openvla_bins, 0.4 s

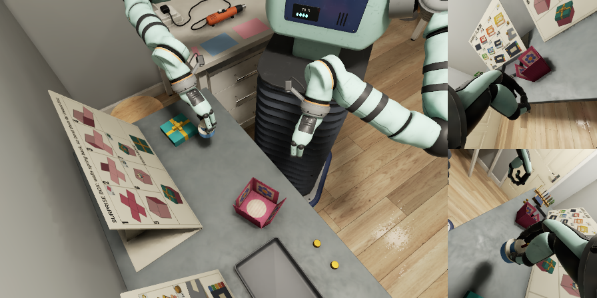R -50 -70 780, 7 57 82, 57 65 -50, 24, tips 13 21 104, 18 57 105, 3 57 105. L 187 7 728, 6 56 83, 38 -78 50, 0, tips 14 -34 91, 16 -43 92, 6 -37 58. Base. Camera 731, -6 -55 -83

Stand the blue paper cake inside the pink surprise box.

166 174 85 132 148 157 28 128 128 128 128 128 128 128 128 128 132 130 127 128 128 128 0 128 128 128 128 128 128 128 128 128 128 128 128
